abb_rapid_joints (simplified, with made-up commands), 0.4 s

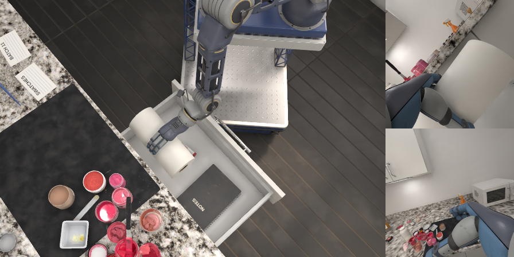R joints 71 -33 -2 129 67 51 -8, 438 -336 764, 85 26 -45, 30 -95 1, 81, tips 13 -10 103, 18 89 104, 3 90 105, -11 90 102. L joints -53 66 -15 101 -9 -49 21, 644 -306 198, 25 -32 -91, -64 65 -40, 81, tips 14 13 101, 18 -92 101, 3 -91 104, -10 -91 102. Torso joints 591. Camera 1027 -194 1340, -36 -1 -93, -7 100 2
T_ROB_R: MoveAbsJ [71.2,-33.2,-2.2,129.1,67.0,50.6,-7.8], v10, fine, tool0;
T_ROB_R: g_MoveTo 80.6;
T_ROB_R: Set_thumb [12.5,-10.3,103.3];
T_ROB_R: Set_index [17.8,89.0,104.3];
T_ROB_R: Set_middle [3.3,89.6,105.3];
T_ROB_R: Set_ring [-10.6,89.9,102.2];
T_ROB_L: MoveAbsJ [-53.4,66.3,-14.7,101.4,-9.4,-49.1,20.7], v10, fine, tool0;
T_ROB_L: g_MoveTo 80.6;
T_ROB_L: Set_thumb [13.7,12.6,101.4];
T_ROB_L: Set_index [18.1,-92.1,101.2];
T_ROB_L: Set_middle [3.2,-91.1,103.9];
T_ROB_L: Set_ring [-10.3,-90.5,102.4];
Set_torso [591.1];

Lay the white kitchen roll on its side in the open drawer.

T_ROB_R: MoveAbsJ [71.2,-33.3,-2.3,129.2,67.1,50.5,-7.9], v10, fine, tool0;
T_ROB_L: MoveAbsJ [-55.0,80.1,-16.3,88.2,-2.9,-48.4,17.7], v300, fine, tool0;
T_ROB_L: g_MoveTo 76.7;
T_ROB_L: Set_thumb [9.7,5.6,102.4];
T_ROB_L: Set_index [18.1,-90.1,102.2];
T_ROB_L: Set_middle [3.4,-85.6,104.9];
T_ROB_L: Set_ring [-10.3,-84.7,104.0];
